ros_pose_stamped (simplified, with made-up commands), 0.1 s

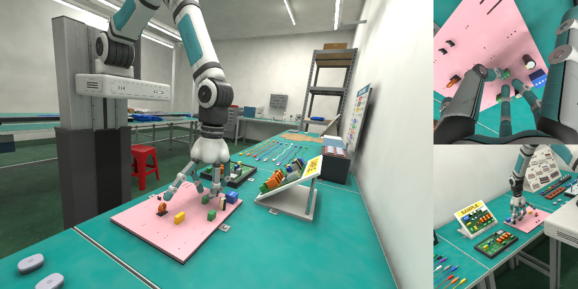R 602 -102 37, 0 0 -100, 100 0 0, 24, tips 0 -20 146, 113 -37 129, 12 16 147, -12 16 147, -113 -36 129. Base. Camera 850 -522 275, -47 86 -22, 86 50 9
pose: {position: {x: 0.6020, y: -0.1023, z: 0.0375}, orientation: {x: -0.708, y: -0.706, z: 0.001, w: 0.001}}
gripper: {position: 0.0235}
thumb: {thumb_x: 0.0000, thumb_y: -0.0195, thumb_z: 0.1464}
index: {index_x: 0.1130, index_y: -0.0367, index_z: 0.1290}
middle: {middle_x: 0.0118, middle_y: 0.0157, middle_z: 0.1465}
ring: {ring_x: -0.0119, ring_y: 0.0161, ring_z: 0.1471}
little: {little_x: -0.1128, little_y: -0.0363, little_z: 0.1288}
base: {forward: 0.0000, left: 0.0000, turn_left: 0.000}

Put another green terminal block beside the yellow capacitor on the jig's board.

pose: {position: {x: 0.6021, y: -0.1025, z: 0.0326}, orientation: {x: -0.708, y: -0.706, z: 0.001, w: 0.001}}
gripper: {position: 0.0233}
thumb: {thumb_x: 0.0000, thumb_y: -0.0189, thumb_z: 0.1468}
index: {index_x: 0.1132, index_y: -0.0363, index_z: 0.1288}
middle: {middle_x: 0.0122, middle_y: 0.0161, middle_z: 0.1465}
ring: {ring_x: -0.0124, ring_y: 0.0158, ring_z: 0.1468}
little: {little_x: -0.1129, little_y: -0.0363, little_z: 0.1287}
